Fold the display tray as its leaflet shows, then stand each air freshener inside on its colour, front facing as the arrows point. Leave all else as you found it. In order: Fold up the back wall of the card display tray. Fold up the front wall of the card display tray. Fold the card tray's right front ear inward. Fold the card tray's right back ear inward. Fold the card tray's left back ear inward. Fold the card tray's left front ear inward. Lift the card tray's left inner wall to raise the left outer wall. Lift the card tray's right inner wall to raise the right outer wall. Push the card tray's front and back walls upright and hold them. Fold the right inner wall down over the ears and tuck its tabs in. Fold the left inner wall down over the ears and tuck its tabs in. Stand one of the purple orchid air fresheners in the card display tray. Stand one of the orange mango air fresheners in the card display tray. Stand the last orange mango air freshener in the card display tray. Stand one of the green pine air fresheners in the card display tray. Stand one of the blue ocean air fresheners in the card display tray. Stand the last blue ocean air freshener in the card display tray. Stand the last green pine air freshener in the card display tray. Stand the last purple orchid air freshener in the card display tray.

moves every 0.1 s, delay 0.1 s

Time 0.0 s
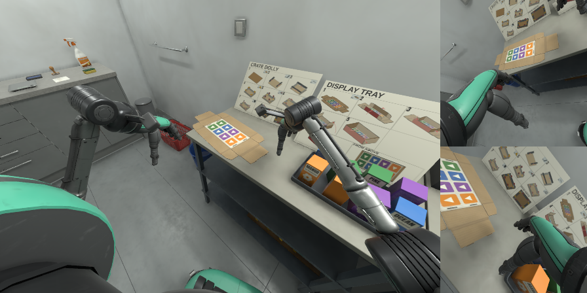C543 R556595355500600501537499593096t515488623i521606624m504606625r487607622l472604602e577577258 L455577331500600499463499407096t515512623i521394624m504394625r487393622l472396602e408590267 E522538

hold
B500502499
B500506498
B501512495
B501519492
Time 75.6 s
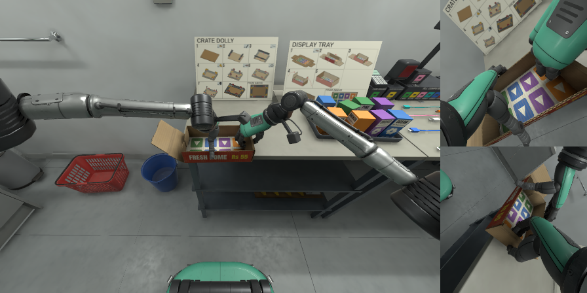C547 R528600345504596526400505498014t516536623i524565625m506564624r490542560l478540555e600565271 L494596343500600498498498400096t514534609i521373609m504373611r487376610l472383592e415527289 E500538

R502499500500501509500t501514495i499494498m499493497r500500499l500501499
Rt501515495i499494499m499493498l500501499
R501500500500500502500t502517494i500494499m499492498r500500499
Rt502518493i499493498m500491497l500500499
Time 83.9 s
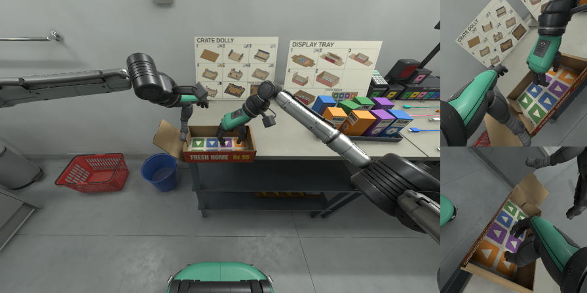C547 R511601346502600505400502500042t515519624i524575625m506575625r490540567l479539559e584565281 L475574343508600504458507410096t516536606i521370607m504370608r487369604l470377586e390524270 E500538

R500512500 L454498500505529494500
R500509500 L455498501505528494500
R501510500 L455498502505528495500
R502510500 L454499503505529495500
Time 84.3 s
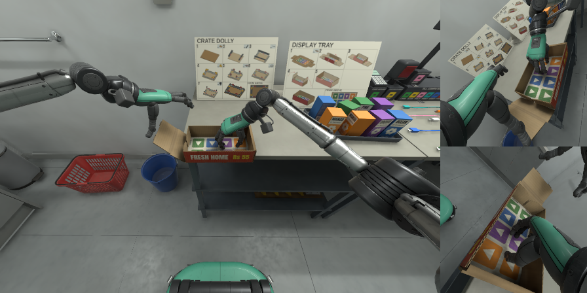C547 R510603346501600506400501500041t515519624i524574625m506575625r490540567l479539559e584566282 L456573344518598507427518435096t516536606i521370607m504370608r487369605l470377586e381530258 E500538

L453500503505530495500
Ri500502501 L452500503505531494500
L452499503505531494500
L453499503505531494500
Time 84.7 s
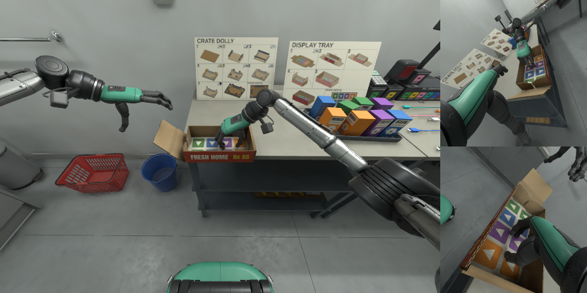C547 R510603346500600506400500499041t515519624i524574625m506575625r490540567l479539559e584566281 L436572344529596505408529473096t516536606i521370607m504370608r487369605l470377586e381534258 E500538

Rt500499501i500503502 L458499503504528495500
L475500502502518497500
L491500501
Ri500504501
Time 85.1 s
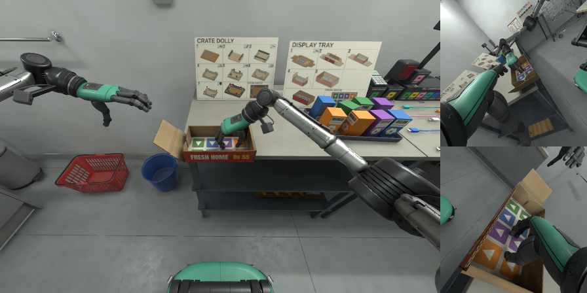C547 R510603346500600506400500499041t515519625i524573626m506575625r490540567l479539559e584566281 L425572344535594501406535499096t516536606i521370607m504370608r487369605l470377586e385536265 E500538

Ri500505501
Rt500499500
L501501502
Ri500505501 Lt500499501i500501502
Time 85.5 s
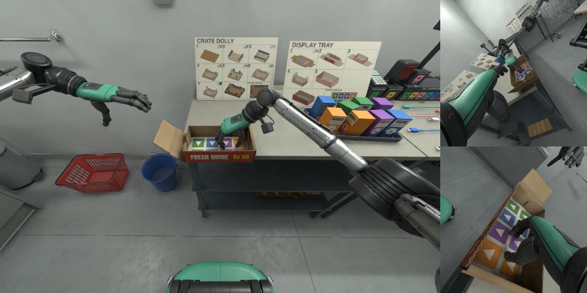C547 R510603346500600506400500499040t515519625i524573626m506575625r490540567l479539559e584566281 L425572344535594501406535499096t516536606i521370607m504370608r487369605l470377586e385536265 E500538

Ri500506500 Lt500495506i501507508m501504504r500510506l499500500
Lt500487512i502515513m502511510r500549510l501523517
Rt500498499 Lt498481514i502521514m502517513r501582485l506563514
Ri500506501 Lt499482511i502515509m502518512r502574460l509579484
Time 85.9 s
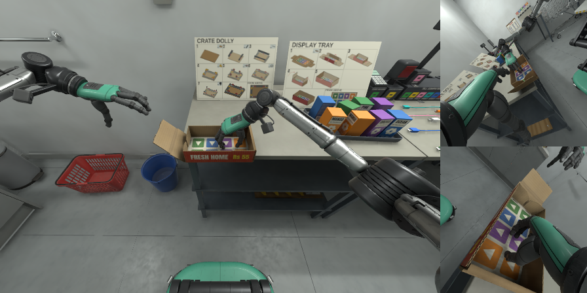C547 R510603346500600506400500499040t515520624i524575625m506575625r490540567l479539559e584566281 L425572344534594501406534498096t515524617i523384619m505380618r488420613l472403606e385536265 E500538

Rt500497500 Lt500488506i501511505m501514508r502540454l507558455
Rt500499500 Ll502520461
Rt500501500 Ll501502485
Lt500497501i500502501r500500497l500500495
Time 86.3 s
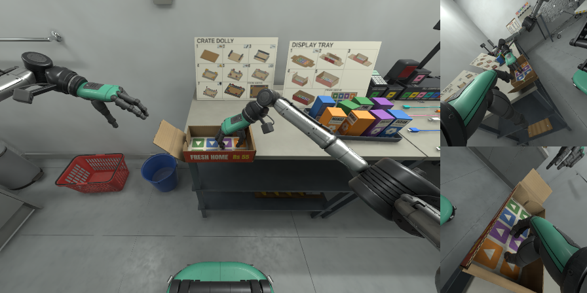C547 R510603346500600506400500499043t515518624i523575625m506575625r490540567l479539559e584566281 L425572344534594501406534498096t515513623i524394624m506394625r490460567l478461563e385536265 E500538

L498508502500501499500t500492502i500510502m500506500
Rt500501501 L496519502500501498500t500487501i500516501m500512499
L495526503500500497500t500488501m500511500
L497526503500500497500t500491500i500509499m500512500
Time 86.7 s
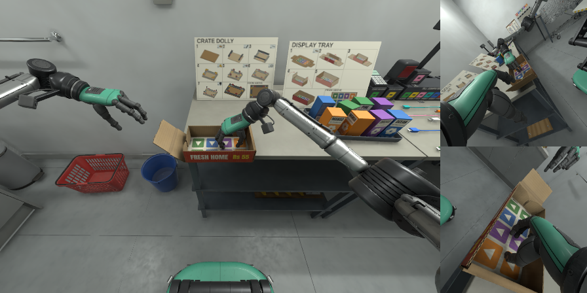C547 R510603346500600506400500499042t515518625i523575625m506575625r490540567l479539559e584566281 L424578344537593501407537499078t515500625i524409626m506404625r490460566l478461560e386539266 E500538

Rt500501500i501506501 L499524502t500492500i500504500m500506501e503506503
L501523501500500498500t500499499i500504500m500505500e502505503
L502521501500500498500t500498500i500502500m500505500
L502522501500500498500m500501500l501500499
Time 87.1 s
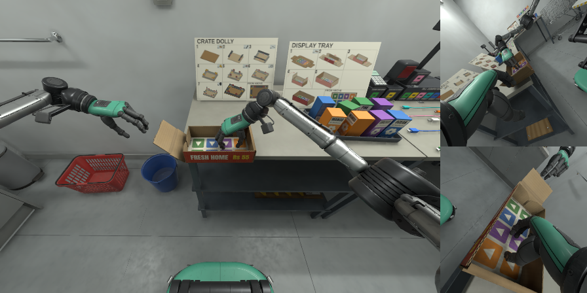C547 R510603346500600506400500499042t515519625i524575625m506575625r490540567l479539559e584566282 L424587344539592501408539499067t515495624i524414625m506412625r490460566l478461560e387542267 E500538

L502519502500500498500t500492500i500504500m500504499r500500499l501500498
Ri500506502 L502518502500500498500t500498500i500500501m500501500r501500500l501500500
L501513501t500497500i500502500m500503500r500500499l500499500
L500508501t500502500i500498500m500500501r500500501l500500501e502509501
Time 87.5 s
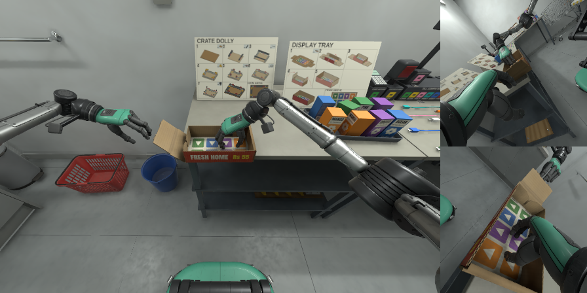C547 R510603346500600506400500499041t515519625i524574626m506575625r490540567l479539559e584566281 L425594345542591501409542500061t515491625i524416626m506415625r490460566l479461560e389545268 E500538

Ri500507501 L500505501e501506500
Rt500499500 Lm500499500
hold
hold
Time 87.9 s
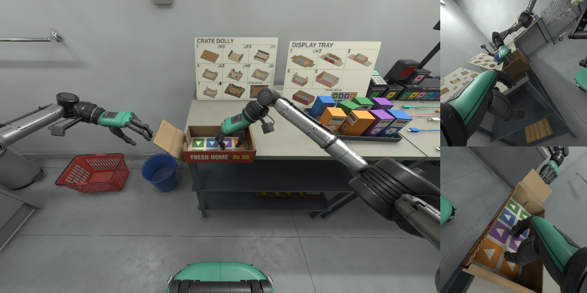C547 R510603346500600506400500499042t515518625i524574626m506575625r490540567l479539559e584566281 L425595344542591501409542500063t515492625i524415625m506414626r490460566l479461560e389547268 E500538

Ri500508500 L502500502
L515495502499500499500
L530489501
L538480500501499500500
L539473500503498502500
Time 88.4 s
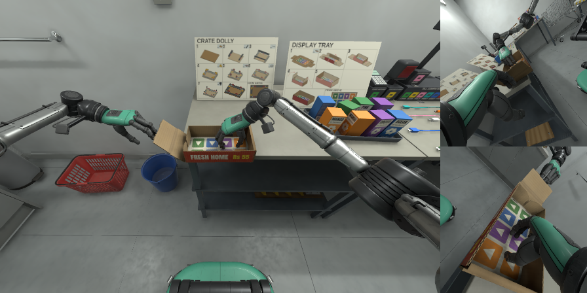C547 R510603346500600506400500499042t515518624i524575625m506575625r490540567l479539559e584566281 L433592344542591500409542499063t515492625i524415625m506414626r490460566l479461560e388546267 E500538

Ri501507501 L540472500506497505500
L541477500508497508500e494485496
L541483500509497511500
L540489499509497513500
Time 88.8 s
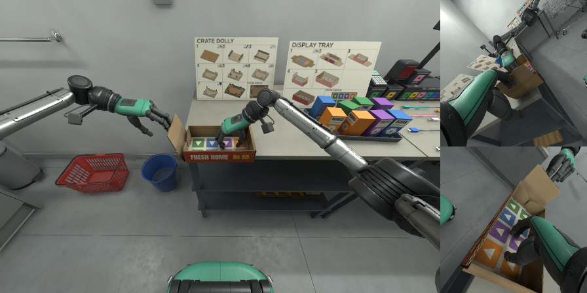C547 R510603346500600506400500499042t515518624i524575625m506575625r490540567l479539559e584566281 L449581345534594510406534499063t515492625i524415625m506414626r490460566l479461560e386540265 E500538

L539495499509498515500
L537501499508498516500m500500499
L531506500506499515500t500495500i500502500m500502500r500500499l500500499
L524511500505500514500t501490500i500503500m500505500r500500497l501500497
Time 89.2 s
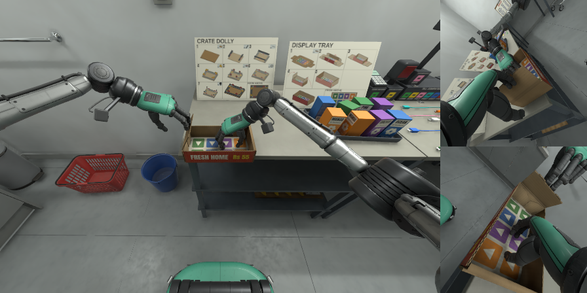C547 R510603346500600506400500499042t515518625i524575625m506575625r490540567l479539559e584566281 L464580345512597522401512499061t515492625i524418625m506415625r490460566l479461560e389536269 E500538

Ri500507501 L519516501503500512500t501482498i500505500m500509499e512492514
L515519501501500511500t501485498i500506500m500509499r500500497l501500497
L511521502500500509500t499504500i500497500m500499500r500500502l500500502
L507522502500500508500t499508501i500497500m500499501r500500502l500500502
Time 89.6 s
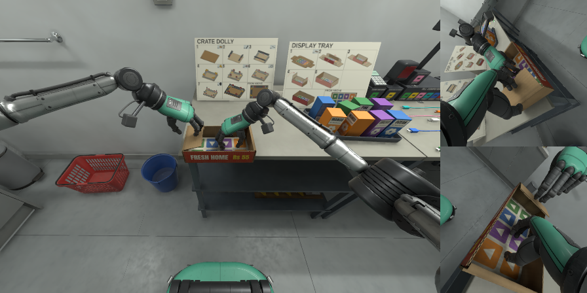C547 R510603346500600506400500499042t515519624i524575625m506575625r490540567l479539559e584566282 L471586345495597525400495499035t516475623i523425625m506424624r490460563l479461557e394535275 E500538

Ri500507501 L504522501500500506500
L500521501500500505500t500499500i500501500m500503500r500500501l500500501
Rt500500499 L497519501500500503500t500496500i500501500m500501500
L495518501t501490499i500504500m500503499r500499499l500500499
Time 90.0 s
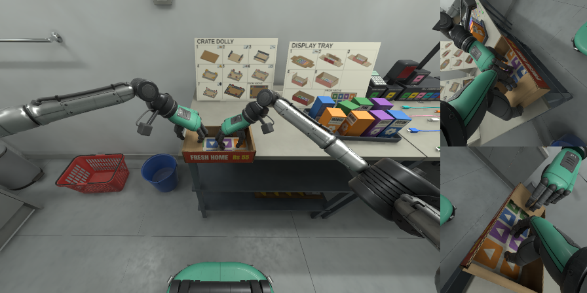C547 R510603346500600506400500499042t515519624i524575625m506575625r490540567l479539559e584566281 L472594345487596525401487499045t515483624i523423625m506423625r490460566l479461559e396536277 E500538

L493517502t501487498i500506500m500505499r500500497l501500497
Rt500500501 L492516503t500495499i500503500m500502499
Rt500500501 L494511502t500497500i500504500m500502500r500500497l500499498
Lt500498500m500502500
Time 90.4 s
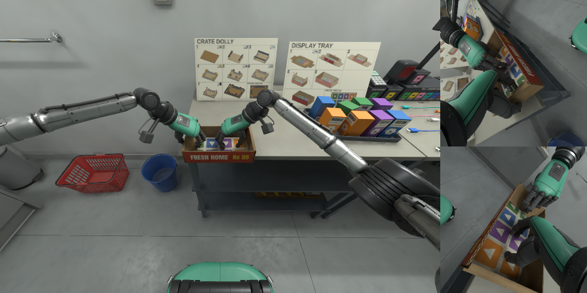C547 R510603346500600506400500499042t515518624i523575625m506575625r490540567l479539559e584566281 L470600345487596525401487499032t516473623i523426625m506427624r490460563l479461557e395539276 E500538

L499502502t499506501i501501500m500500501r500500502l500500502
Lt499502501i501499500m500501501r500500504l500501503
Lt499499501i500499500m500503501
Ri501507502 L500501501m500504500
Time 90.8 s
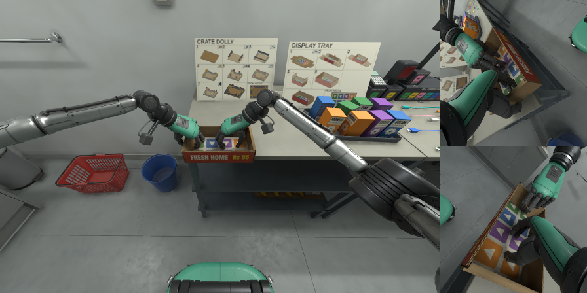C547 R510603346500600506400500499042t515519624i524575625m506575625r490540567l479539559e584566281 L469601345487596526401487499034t515476624i524426625m506428625r490460565l479461559e395539276 E500538

Lt500496500m501500500
Lt500495500m500499500
hold
Lt500496500
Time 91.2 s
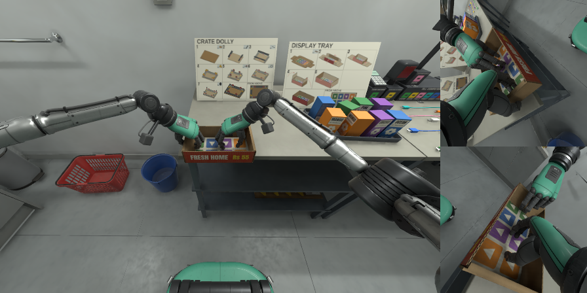C547 R510603346500600506400500499042t515519625i524575626m506575625r490540567l479539559e584566281 L469601345487596526401487499029t515471625i524426625m506428626r490460566l479461559e395539276 E500538

Ri500508500 Lt501496499i500503500m500504499
Lt502485495i499509499m500509497r500500498l500499498
Lt503475490i499514497m500514495r500500497l501500497
Lt503473489i499513497m500513496l501499497
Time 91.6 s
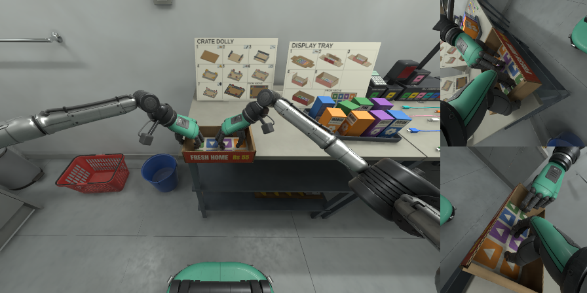C547 R510603346500600506400500499042t515519625i524575625m506575625r490540567l479539559e584566281 L469601345487596526401486499022t515468624i523429625m506431625r490460564l479461558e395539276 E500538

Lt503473489i499513497m499514496r500500497l501499497
Li499511497r500500497
Ll500500498
Lt503474489m500509496r500500497l500500498
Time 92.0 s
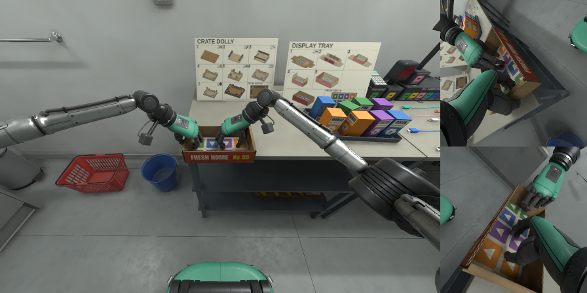C547 R510603346500600506400500499042t515518625i524575625m506575625r490540567l479539559e584566281 L469601345487596526401486499015t515466623i523435624m506436624r491460561l479460554e395539276 E500538

Li499506499l500500498
Lm500507497r500499497l500499498
hold
Lt502476489r499499498l500499499
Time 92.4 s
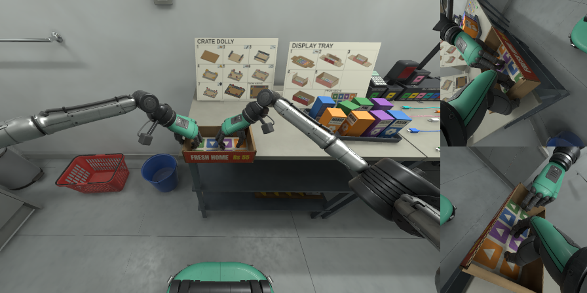C547 R510603346500600506400500499042t515518625i524575625m506575625r490540567l479539559e584566281 L469601345486596526401486499013t515464623i523435624m506437624r491459557l479459552e395539276 E500538

Lr499499499l500499499
Rt500500499
Lt502477490r500498499
hold
Ri501509501 Lt501486495i500504499m500504499r500499500
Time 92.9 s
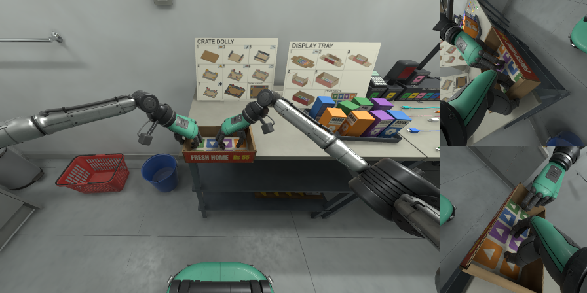C547 R510603346500600506400500499042t515518624i524575625m506575625r490540567l479539559e584566281 L469601345487596525401486499013t515464623i523435624m506437624r490457556l478458551e395539276 E500538

Rt500500501 L503501501t500497499i500501500m500501500r500501500
L502501501t500501500i500499500m500499500
Ri500509501 Lt500501500i500498500m500498500r500501500
Lt501494499i500500501m500500501r500502509l501503508
Lt502482494i500506499m500507498r500501507l501502506
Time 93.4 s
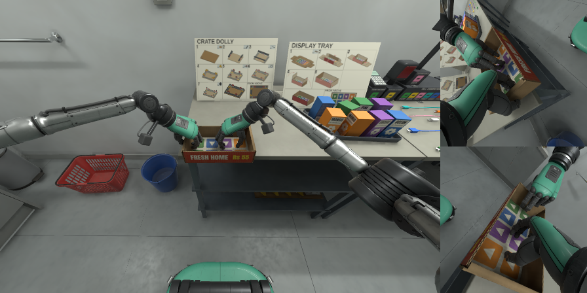C547 R510603346500600506400500499042t515519624i524576625m506575625r490540567l479539559e584566281 L469601345487596526401487499018t515468624i523434624m506435624r490458556l478458551e395539276 E500538

Lt503471489i499512497m500512496r500500502l500501502
Lt503471488i499512496m499512495r500499498l500500498
Lr500499497l501499498
Lr500499498l501499498
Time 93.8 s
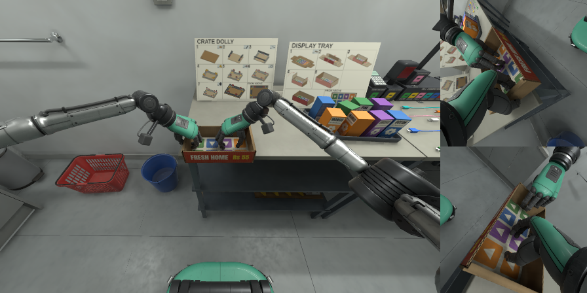C547 R510603346500600506400500499042t515519625i524575625m506575625r490540567l479539559e584566281 L469601345487596526401486499011t515465624i523438624m506439624r490458560l479461555e395539276 E500538

Lr500499498l500499498
Li499507498r500499498l500500498
Lm500507497r500500498l500499498
Rt501500499
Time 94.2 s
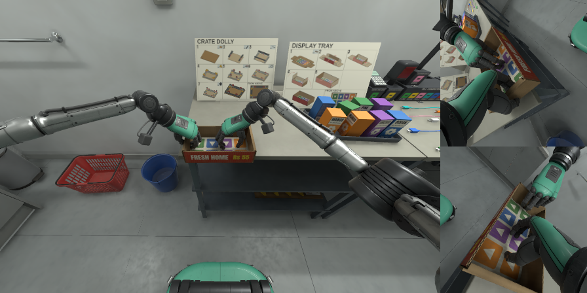C547 R511603346500600506400500499042t515518625i524575625m506575625r490540567l479539559e584566281 L468601345486596526401486499007t515463623i523440623m505441623r490457557l479459552e395539276 E500538

Ll500499499
hold
hold
Rt500500501i501509502 L502500501500500497500
L500500501500500495500
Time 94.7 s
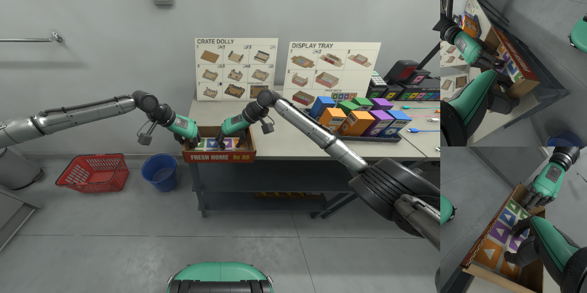C547 R510603346500600506400500499042t515518624i524575625m506575625r490540567l479539559e584566281 L468601345486596526401486499006t515462623i523441623m505442623r490457556l478458551e395539276 E500538

L499499501499500493500
L499499501499500491500
L499499501500500491500e493503493
L498499501500500491500t502476489i499503499
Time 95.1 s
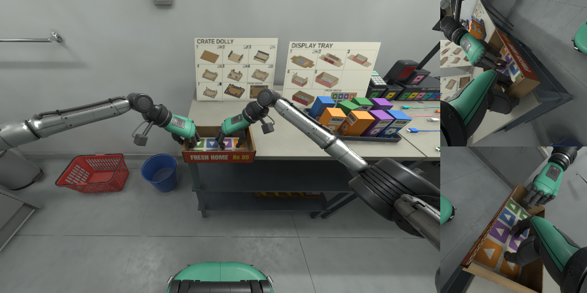C547 R510603346500600506400500499042t515518625i524575626m506575625r490540567l479539559e584566281 L468601345496597525400496499005t515462623i523442623m505442623r490457556l478458551e392540273 E500538

Ri500509500
Lt502473488i499506498m500508497
hold
Li500507498
